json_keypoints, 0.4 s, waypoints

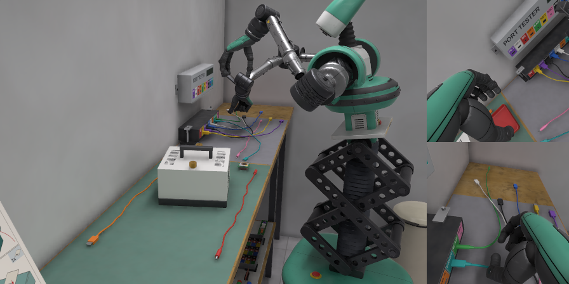R 536 2 71, 46 -3 -89, -6 -100 0, 9, tips 18 30 107, 18 64 108, 6 44 74, -10 40 66, -21 39 59. L 373 332 308, 0 0 -100, -100 0 0, 61, tips 15 -9 125, 21 -85 126, 4 -85 125, -12 -86 122, -27 -87 110. Base. Camera -232 1736 538, 42 -85 -30, -89 -45 1
{"right": {"points": [480.7, 5.1, 178.0, 536.6, 16.6, 71.5, 534.8, -12.8, 71.4], "thumb": [17.6, 29.7, 106.6], "index": [17.6, 64.4, 107.6], "middle": [6.1, 43.7, 74.0], "ring": [-9.7, 40.3, 66.0], "little": [-20.9, 38.6, 59.2]}, "left": {"points": [372.9, 331.7, 428.1, 332.6, 331.7, 308.1, 413.2, 331.6, 308.1], "thumb": [15.3, -9.2, 124.5], "index": [20.9, -85.0, 125.6], "middle": [4.1, -84.7, 125.3], "ring": [-12.4, -85.6, 121.6], "little": [-27.0, -87.1, 109.5]}, "base": [0.0, 0.0, 0.000]}

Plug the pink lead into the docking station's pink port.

{"right": {"points": [462.1, -29.6, 177.9, 516.7, -46.6, 71.4, 500.8, -71.4, 71.3], "thumb": [17.5, 29.3, 106.6], "index": [17.7, 64.6, 108.3], "middle": [5.8, 43.3, 74.1], "ring": [-9.8, 40.3, 65.7], "little": [-20.5, 38.6, 59.2]}, "left": {"points": [373.1, 331.7, 427.5, 332.7, 331.8, 307.6, 413.5, 331.7, 307.5], "thumb": [15.4, -8.9, 124.5], "index": [20.9, -84.4, 125.6], "middle": [4.1, -84.4, 125.3], "ring": [-12.4, -85.8, 121.6], "little": [-27.0, -87.2, 109.5]}, "base": [0.2, 0.1, 0.000]}
